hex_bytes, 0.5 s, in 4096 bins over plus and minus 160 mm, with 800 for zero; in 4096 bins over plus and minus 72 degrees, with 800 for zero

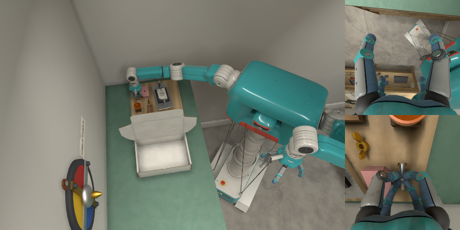R -280 1417 1055, 1 100 0, -81 1 59, 10, tips 0 -12 121, 11 0 121, 0 11 121, -12 0 121. L 388 923 347, 0 100 0, -85 0 53, 126, tips 0 73 123, 73 0 123, 0 -73 123, -73 0 123. Base. Camera 2310, -2 85 53, 100 2 0

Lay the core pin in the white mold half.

71D72964080380B7F9FFF8008207EE7D18007E38007CF7DC8368007E4800800800800800800000800800800800800800800800800800800800800800800
